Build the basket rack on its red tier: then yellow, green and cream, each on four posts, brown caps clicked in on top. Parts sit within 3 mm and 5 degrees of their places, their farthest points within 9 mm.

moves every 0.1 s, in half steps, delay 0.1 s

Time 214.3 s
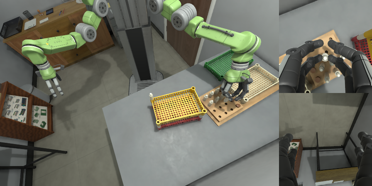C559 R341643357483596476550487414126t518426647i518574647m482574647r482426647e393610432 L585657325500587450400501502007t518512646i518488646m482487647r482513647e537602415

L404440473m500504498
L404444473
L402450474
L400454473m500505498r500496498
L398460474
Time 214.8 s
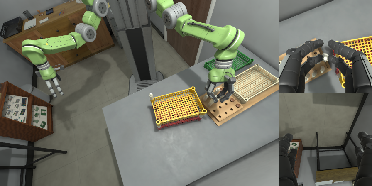C559 R341643357483596476550487414126t518426647i518574647m482574647r482426647e393610432 L563644318500587450400501502007t518512646i518488646m482487647r482513647e526599416

L395464472r500495498
L394470473
L393476471
L393484471
L393490471
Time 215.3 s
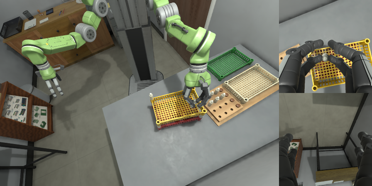C559 R341643357483596476550487414126t518426647i518574647m482574647r482426647e393610432 L536635310500587450400501502007t518512646i518488646m482487647r482513646e516596415

L391496472m500506498
L393502471
L395508472r500494498
L398514474
L413522479
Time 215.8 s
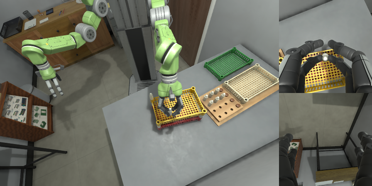C559 R341643357484596476550487414126t518426647i518574647m482574647r482426647e393610432 L506635301500587450400500502007t518512646i518488646m482488647r482513647e507595409

L431524483
L458524489
L480524496
L494514500m500507498r500493498
hold
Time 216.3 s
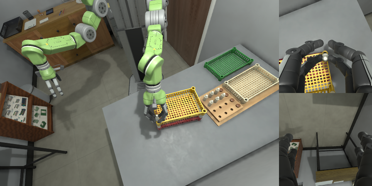C559 R341643357484596476550487414126t518426647i518574647m482574647r482426647e393610432 L493642298499587450400500502007t518512646i518488646m482488647r482513647e501595405

hold
L503500503m500507498r500493498
hold
hold
Lr500492498
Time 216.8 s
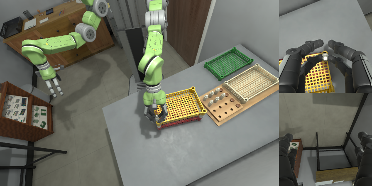C559 R341643357484596476550487414126t518426647i518574647m482574647r482426647e393610432 L493642298499587450400500502007t518512646i518488646m482488647r482513647e501596406

L503498503
hold
L503500503r500492497
hold
Lm500508497
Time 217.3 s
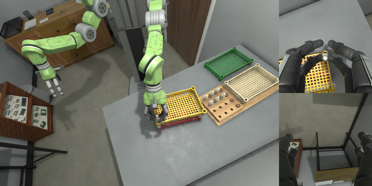C559 R341643357484596476550487414126t518426647i518574647m482574647r482426647e393610432 L493642298499587450400500502007t518512646i518488646m482487647r482512648e501596406

hold
L502504499r500492496
L501514496
L500524494m500508496
L501524497
L502524499m500508496
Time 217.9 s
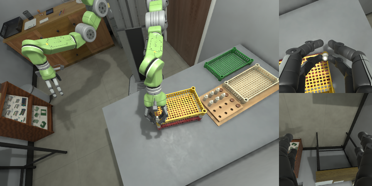C559 R341643357484596476550487414126t518426647i518574647m482574647r482426647e393610432 L493645297499587450400500502007t518512646i518488646m482488647r482512647e501596405

L501528504
L502536506m500509497
L502540506
L503538503m500509498
hold
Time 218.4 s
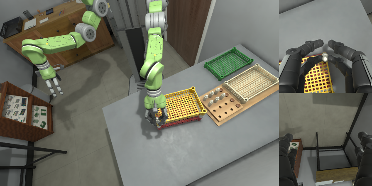C559 R341643358484596475550486414126t518426647i518574647m482574647r482426647e393610432 L493649296499586449400500502007t518512646i518488646m482488646r482512646e501598404

L504520505
L504510505
L504504505r500492498
Lm500509498r500492498
Lm500509498r500492498
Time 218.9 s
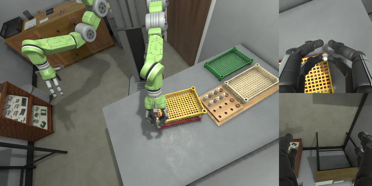C559 R341643357484596476550487414126t518426647i518574647m482574647r482426647e392610432 L493649296499587450400500502007t518512646i518488646m482488646r482512646e501598404

hold
Lm500508498
L501506504t500506500i500494500m500501498r500498498
L501502504t500509500i500491500m500496498r500503498
Lm500495498r500504498
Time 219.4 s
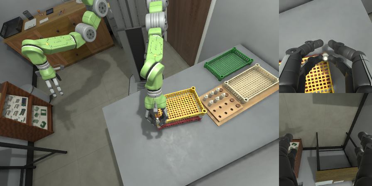C559 R341643357484596476550487414126t518426647i518574647m482574647r482426647e393610432 L493649296499587450400500502008t518512646i518488646m482488647r482513647e501598405

Lm500494500r500505500
L501496502m500494501r500505501
Lr500505501
L503486503m500497501r500503501
L506472504
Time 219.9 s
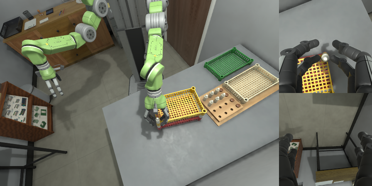C559 R341643357484596476550487414126t518426647i518574647m482574647r482426647e393610432 L493650296499587450400500502025t518521646i518479646m482481646r482519646e501598405

L525462511
L555466524
L582478535
L597492543
L604502545
